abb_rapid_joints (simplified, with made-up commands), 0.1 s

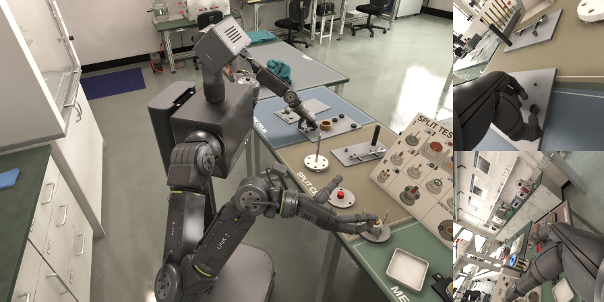R joints 14 53 19 142 48 -66 131, 475 -271 409, 69 73 4, 71 -65 -27, 81, tips 13 -10 103, 18 89 104, 3 90 105, -11 90 102, -24 88 86. L joints 79 120 -117 111 96 -17 -20, 262 534 19, 0 0 -100, -100 0 0, 17, tips 14 -19 91, 14 -60 91, 6 -37 63, -8 -34 56, -18 -33 50. Torso joints 751. Base. Camera 434 -729 852, -36 72 -60, 92 39 -8
T_ROB_R: MoveAbsJ [14.0,52.7,19.1,141.6,47.5,-66.2,131.0], v10, fine, tool0;
T_ROB_R: g_MoveTo 80.6;
T_ROB_R: Set_thumb [12.5,-10.4,103.3];
T_ROB_R: Set_index [17.8,89.0,104.3];
T_ROB_R: Set_middle [3.3,89.6,105.3];
T_ROB_R: Set_ring [-10.6,89.9,102.2];
T_ROB_R: Set_little [-23.7,87.8,85.8];
T_ROB_L: MoveAbsJ [78.6,120.0,-117.3,111.2,96.0,-17.1,-20.4], v10, fine, tool0;
T_ROB_L: g_MoveTo 16.8;
T_ROB_L: Set_thumb [13.5,-18.8,90.8];
T_ROB_L: Set_index [14.0,-59.7,91.4];
T_ROB_L: Set_middle [5.6,-36.8,62.5];
T_ROB_L: Set_ring [-8.3,-33.7,55.7];
T_ROB_L: Set_little [-18.0,-32.9,50.4];
Set_torso [750.7];
Set_base [0.0,0.0,0.0];

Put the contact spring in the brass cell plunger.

T_ROB_R: MoveAbsJ [13.9,52.7,19.2,141.6,47.5,-66.2,130.9], v10, fine, tool0;
T_ROB_L: MoveAbsJ [80.3,119.5,-119.7,110.4,95.1,-16.5,-20.3], v100, fine, tool0;
T_ROB_L: Set_thumb [13.6,-18.6,90.9];
T_ROB_L: Set_index [13.3,-59.3,91.4];
T_ROB_L: Set_middle [5.6,-36.8,62.6];
T_ROB_L: Set_ring [-8.3,-33.7,54.9];
T_ROB_L: Set_little [-17.7,-33.6,50.0];
Set_base [-0.1,0.1,0.0];
